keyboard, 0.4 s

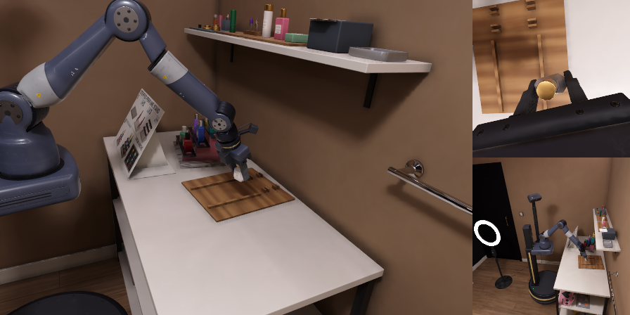R 44 465 951, 30 91 27, 67 0 -74, 43. Base. Camera 605, 3 40 92, 100 -7 0

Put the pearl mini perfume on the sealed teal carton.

> a29 r31 w95 e6 x10
